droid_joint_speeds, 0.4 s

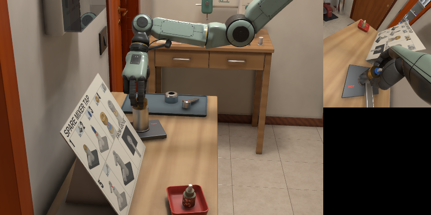R joints -23 37 61 36 -91 -77, 604 354 132, 0 0 -100, -23 97 0, 41, tips 19 26 149, 31 86 150, 8 86 149, -13 49 75. Torso joints 785. Base. Camera -116 1730 790, 38 -83 -41, -91 -42 0

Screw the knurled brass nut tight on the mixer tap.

[-0.09, -0.44, 0.76, -0.45, 0.47, 1.38, 0.78, 0.000, 0.000, 0.000, 0.000, 0.000, 0.000, 0.000, 0.000, 0.000, 0.000, 0.003, -0.007, 0.000, 0.000, 0.000, 0.000]
